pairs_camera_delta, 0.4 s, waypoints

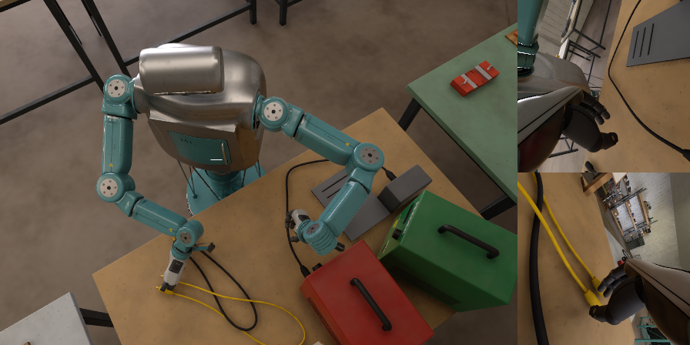R -297 357 1276, -35 41 84, -30 81 -51, 28, tips 15 25 124, 21 68 125, 4 68 125. L 105 188 1188, -30 54 79, 9 84 -54, 28, tips 15 -26 124, 21 -69 126, 4 -69 125. Base. Camera 1334, -1 -41 -91

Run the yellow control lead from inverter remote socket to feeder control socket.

R: position x=+0 y=+5 z=+12 rotation rx=+0.0 ry=+0.0 rz=-0.1 grip=-1 thumb thumb_x=+0 thumb_y=+0 thumb_z=+0 index index_x=+1 index_y=+0 index_z=+0 middle middle_x=+0 middle_y=+0 middle_z=-1 | L: position x=+0 y=+0 z=+0 grip=+1 thumb thumb_x=+0 thumb_y=+0 thumb_z=+0 index index_x=+0 index_y=+0 index_z=+0 middle middle_x=+0 middle_y=+0 middle_z=+0 | base forward=+0 left=+0 turn_left=+0.0
